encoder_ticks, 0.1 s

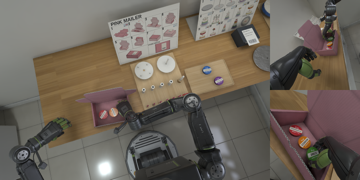R joints 94 6 -92 101 56 -80 81, 445 113 32, 0 1 -100, 95 31 0, 50, tips 15 14 125, 21 79 125, 4 78 126, -12 71 121, -27 74 109. L joints 65 82 -39 83 127 -86 -54, 427 424 164, 13 -22 -97, -47 84 -26, 44, tips 15 -17 125, 21 -77 125, 4 -77 125, -12 -77 122, -28 -79 109. Torso joints 321. Base. Camera 324 67 1050, 22 -6 -97, -30 -95 0
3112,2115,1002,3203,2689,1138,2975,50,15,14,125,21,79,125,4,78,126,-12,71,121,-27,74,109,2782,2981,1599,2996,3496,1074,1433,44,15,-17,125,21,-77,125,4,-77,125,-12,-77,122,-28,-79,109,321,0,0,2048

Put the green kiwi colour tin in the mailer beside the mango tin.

3098,2114,992,3203,2672,1144,2982,35,16,22,124,21,75,124,4,75,125,-12,71,122,-27,74,109,2782,2981,1599,2996,3496,1074,1433,45,15,-17,125,21,-77,125,4,-76,125,-12,-77,122,-28,-79,109,321,0,0,2048
